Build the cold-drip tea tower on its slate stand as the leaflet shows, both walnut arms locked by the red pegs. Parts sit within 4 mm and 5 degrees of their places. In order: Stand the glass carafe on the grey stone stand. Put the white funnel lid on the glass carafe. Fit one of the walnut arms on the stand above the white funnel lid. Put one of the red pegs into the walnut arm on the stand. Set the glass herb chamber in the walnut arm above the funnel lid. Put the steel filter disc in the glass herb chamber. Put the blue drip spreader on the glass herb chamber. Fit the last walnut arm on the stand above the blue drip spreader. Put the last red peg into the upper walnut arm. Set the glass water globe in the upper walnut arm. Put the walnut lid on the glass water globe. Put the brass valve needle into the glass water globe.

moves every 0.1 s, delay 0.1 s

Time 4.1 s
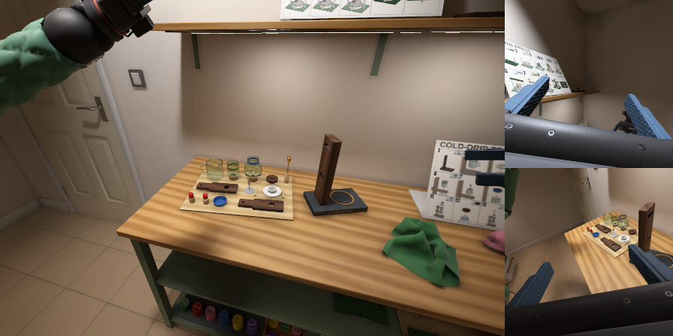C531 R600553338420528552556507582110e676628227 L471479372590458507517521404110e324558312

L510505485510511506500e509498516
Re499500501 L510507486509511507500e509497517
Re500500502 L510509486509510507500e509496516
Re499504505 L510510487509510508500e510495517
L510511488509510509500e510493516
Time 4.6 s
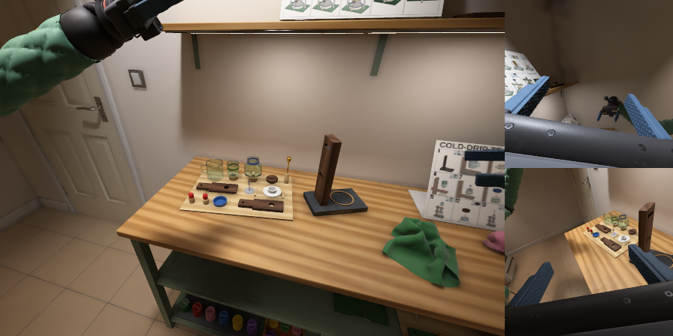C531 R600554338420528552556507582110e676628227 L476484366593468485498536407110e326557317

L509513488509510510500e510493516
L508515489509509511500e508491513
L507516491508509511500e509491514
R500499498 L506517491508509512500e510488514
L504518493508508513500e509490513
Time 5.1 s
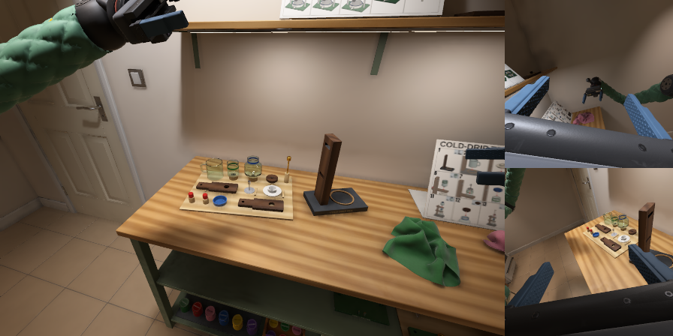C531 R600553338420528552556507582110e676628227 L479491361593488466475547415110e330553322

L503518494508507513500e509489512
L502518496507507513500e508488511
L501519498507506514500e508486510
L499518498506506514500e509485510
L497518499506505514500e509485509
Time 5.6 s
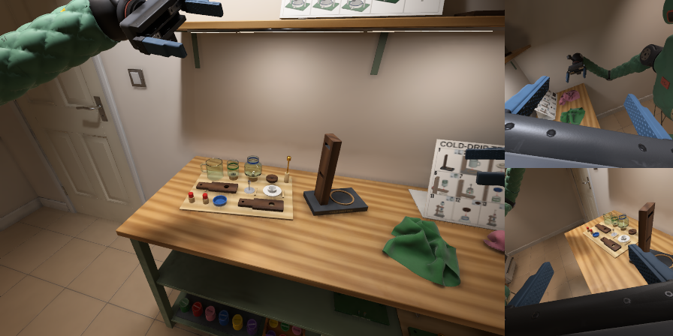C531 R600553338420528552556507582110e676628227 L480501360588515455454549426110e333546326

L496517501506505514500e508484508
L494518502506504515500e508486508
L493516502506504515500e508486508
L492515503505503514500e507483505
L491514504505502514500e507482504
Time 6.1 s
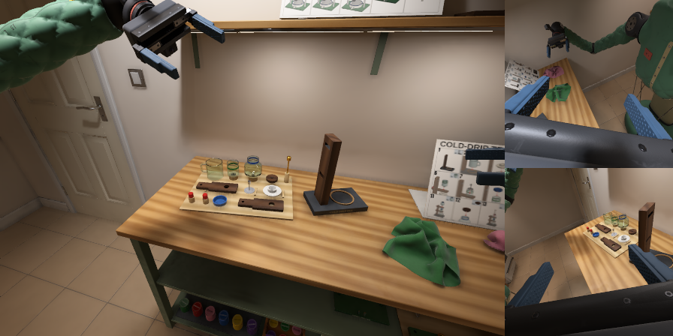C531 R600553338420528552556507582110e675628227 L477511361577540451437542435110e335540328

L489513505505502514500e506485504
L488512506505502514500e507486505
L488510506504501514500e507484504
L487509506504500514500e506485503
L486507505504500513500e505487502
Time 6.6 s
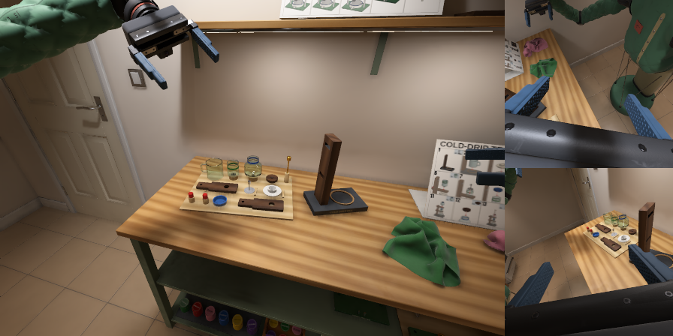C531 R600553338420528552556507582110e675628227 L471518365563561453426530439110e337532328

L486507505504500512500e505488502
L486506506503500512500e506486502
L486504506503500511500e506486502
L486503505503500511500e505487501
L486502504503499510500e505488501
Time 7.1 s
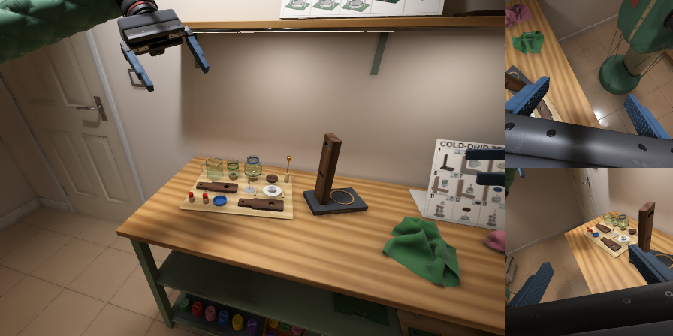C531 R600553338420528552556507582110e675628227 L464521368549575457421517441110e338526328

L487501504502499509500e504490501
L488501504502499508500e504490501
L488501504502499508500e505489501
L489500503502499508500e504490501
L490499502502499507500e504493502
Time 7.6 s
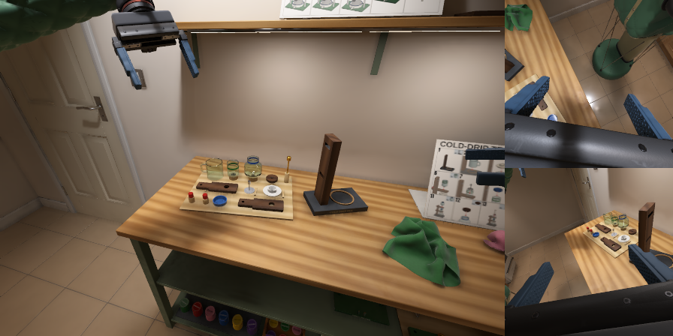C531 R600553338420528552556507582110e675628227 L457523371538584460421507440110e339521326

L492499502502499506500e504493502
L493499502501499505500e504492501
L493498501501499504500
L494498500501499503500
L496499500
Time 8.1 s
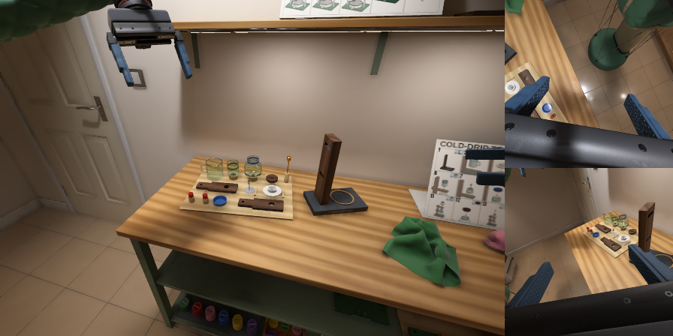C531 R600553338420528552556507582110e675628227 L453523373531588463421501438110e339519325

L498499499500500502500
L499499499
hold
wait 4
L500497497
hold
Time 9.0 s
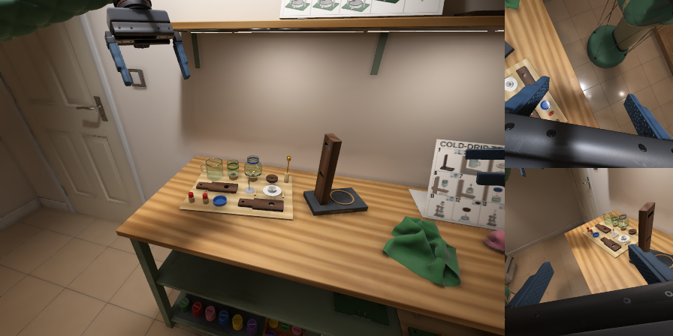C531 R600553338420528552556507582110e675628227 L452523373529588463421500438110e339518325

hold
hold
L500508509
L500519521e507499509
L500530532
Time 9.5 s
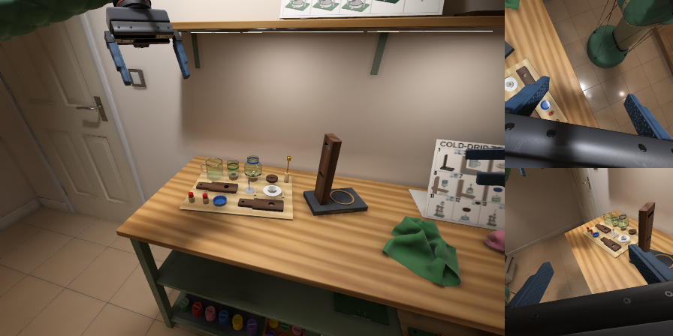C531 R600553338420528552556507582110e675628227 L452524374529588463421500438110e339519326

L500536539
L500539542
L500539542e514502519
L500539542e516501520
L500538541e518500521
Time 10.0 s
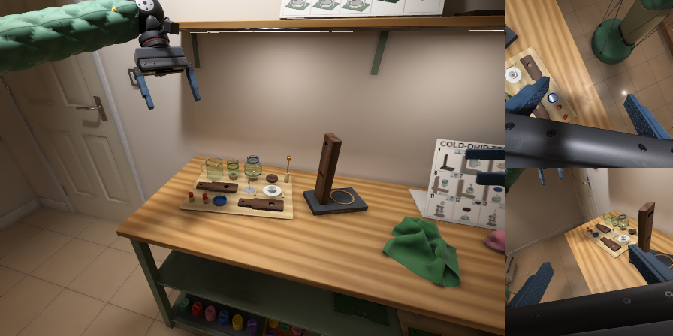C531 R600553338420528552556507582110e675628227 L452542394529588462421499438110e344521332

L500538541
L500539543
L499540543
L500539542e524504525
L500538542e527502526
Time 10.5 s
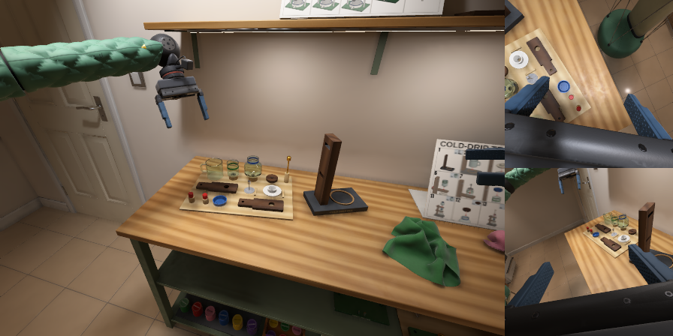C531 R600553338420528552556507582110e675628227 L452565418529588462421499438110e353524344

L500537542
L500539542
L500540542
L500538542e535511530
L500539543e538514531
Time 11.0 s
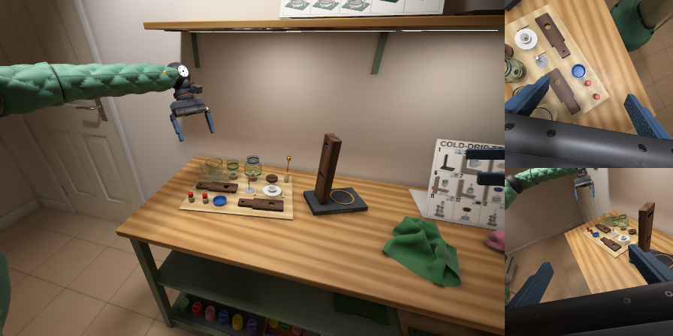C531 R600553337420528552556507582110e675628226 L451585440529588462421499438110e366528356

L500538543e541516531
L500538541e543519531
L501538542
L501538542
L500539542
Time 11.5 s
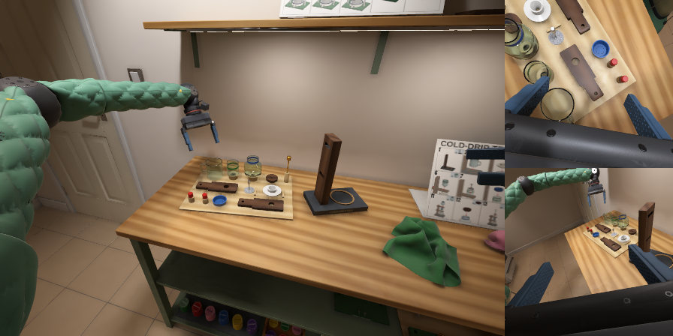C531 R600553337420528552556507582110e675627226 L451604460529588462421499438110e381535367

L500538541
L500531534
L501522525
L500510512
L500502503
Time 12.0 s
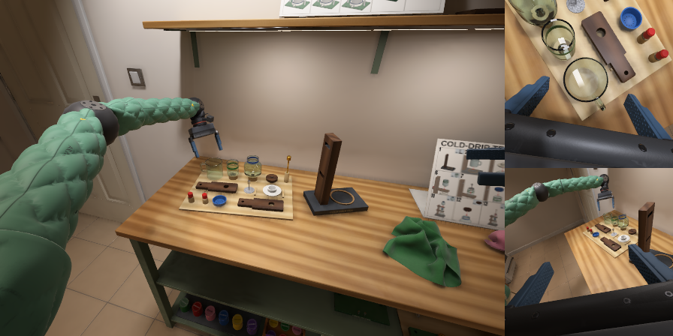C531 R600553337420528552556507582110e675627226 L451622479529588462421499438110e402549378

hold
hold
L503508495
L505517492501500500500e508511504
L507523489e506511503
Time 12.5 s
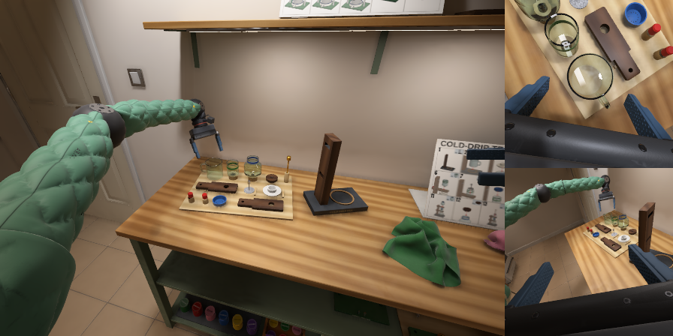C531 R600553337420528552556507582110e675627226 L451624480529588463421500438110e404551379

L507520489
L507521488
L506520489
L506518490
L505513492
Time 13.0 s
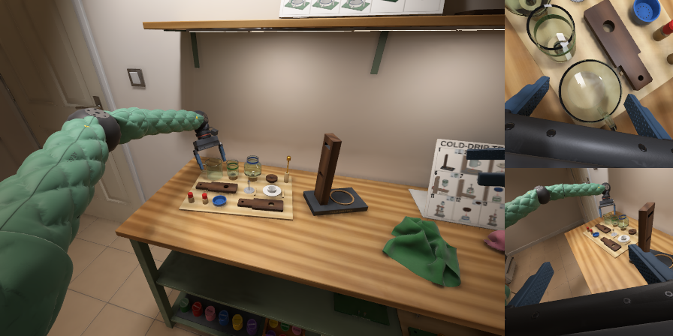C531 R600553337420528552556507582110e675628226 L455637475529588463421500438110e400554378

L503507495
hold
hold
L500497499500500500460
L500498499500500500460
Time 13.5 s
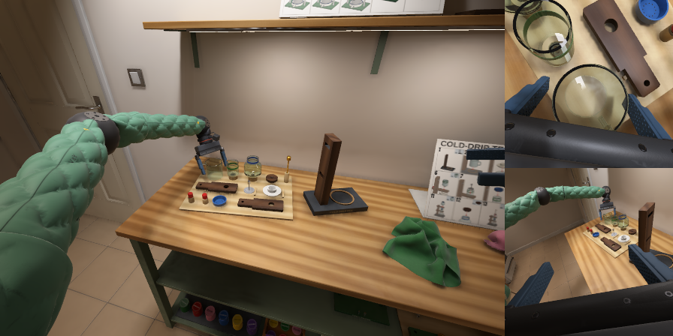C531 R600553337420528552556507582110e675628226 L456640473529588463421500438110e399555377

L500498499500500500460
L499498499500500500460
L499498499500500500460
L500498498500500500490
L500498498500500500490
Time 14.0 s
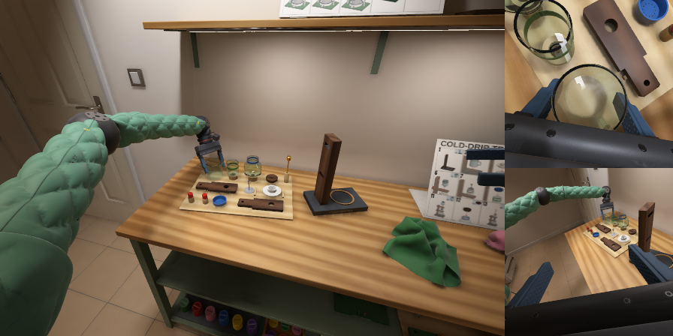C531 R600553337420528552556507582110e675628226 L456640473529588463421500438080e399555377

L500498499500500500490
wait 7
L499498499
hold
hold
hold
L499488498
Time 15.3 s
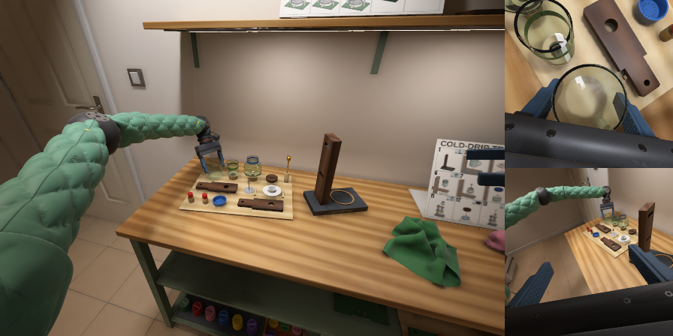C531 R600553337420528552556507582110e675628226 L456640473529588463421500438080e400555378

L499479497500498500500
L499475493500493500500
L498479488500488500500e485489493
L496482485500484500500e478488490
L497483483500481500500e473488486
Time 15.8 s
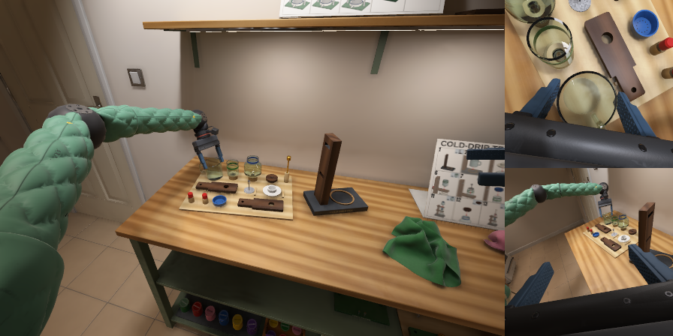C531 R600553337420528552556507582110e675627226 L456632470533589467429500429081e393550375

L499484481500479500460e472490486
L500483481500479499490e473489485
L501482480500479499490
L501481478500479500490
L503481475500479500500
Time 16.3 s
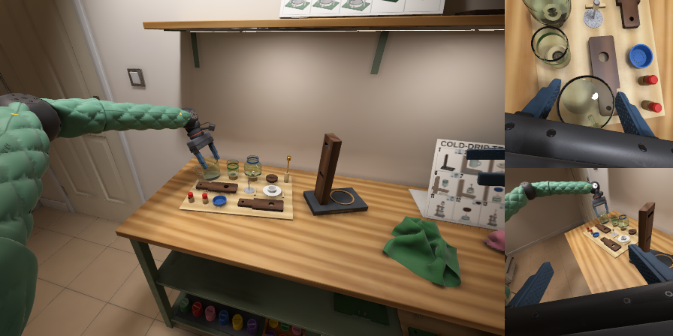C531 R600553337420528552556507582110e675628226 L456624461543588481459500409079e375542365

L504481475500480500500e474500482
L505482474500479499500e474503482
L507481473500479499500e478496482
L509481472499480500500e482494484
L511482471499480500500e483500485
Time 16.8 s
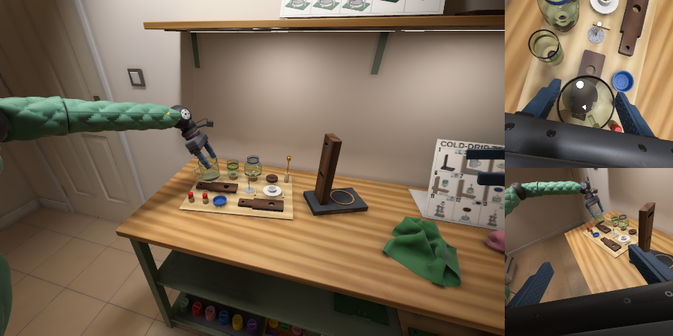C531 R600553337420528552556507582110e676628226 L459615447547588500499500400079e356537350

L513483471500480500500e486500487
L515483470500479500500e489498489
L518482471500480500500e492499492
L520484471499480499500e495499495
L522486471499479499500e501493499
